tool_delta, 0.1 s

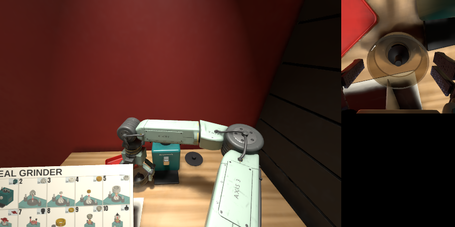R -148 508 366, -1 100 0, 97 1 -22, 119. Base. Camera 577, 0 47 88, 100 0 0

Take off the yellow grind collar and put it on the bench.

R500500480500500501489
